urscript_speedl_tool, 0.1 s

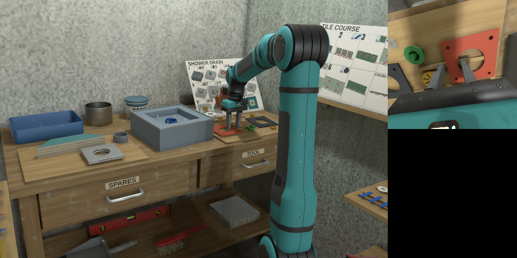R 190 487 1417, 0 100 0, -85 0 -53, 40. Camera 517, 1 34 94, 100 -3 0

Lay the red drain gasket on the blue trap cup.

speedl(in_tool([0.000, 0.000, 0.000, 0.00, 0.00, 0.00]), a=5)
rq_move(221)
